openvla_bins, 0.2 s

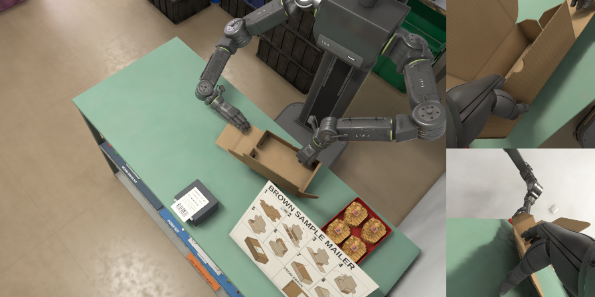R 68 -97 1472, 41 72 56, 66 19 -73, 81, tips 13 -12 102, 18 89 104, 4 90 105, -11 90 102, -23 88 86. L 313 29 1383, 20 21 96, 75 -66 -1, 0, tips 15 -34 104, 17 -44 105, 4 -41 105, -11 -38 102, -23 -40 91. Base. Camera 2084, 4 -48 -88

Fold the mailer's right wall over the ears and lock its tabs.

133 125 115 128 128 128 255 128 128 128 128 128 128 128 128 128 128 128 128 128 128 128 129 129 132 123 124 130 1 128 128 128 128 128 128 128 128 128 128 128 128 128 128 128 128 128 128
